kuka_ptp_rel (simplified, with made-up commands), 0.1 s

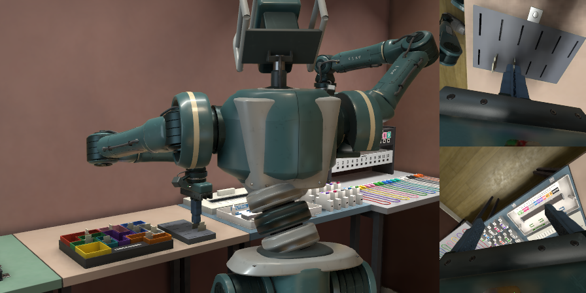R joints -19 132 30 112 -52 80 -143, 385 -288 317, 0 0 -100, 0 100 0, 110. L joints 73 39 -91 112 73 -84 7, 393 130 48, 0 0 -100, 92 40 1, 1. Torso joints 312. Base. Camera -1175 444 516, 96 -24 -15, -24 -97 0

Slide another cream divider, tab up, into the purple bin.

L: PTP_REL {A1 0.68, A2 0.14, A3 0.56, A4 0.49, A5 0.87, A6 -0.79, A7 -0.13}
L: GRIP(0.3)
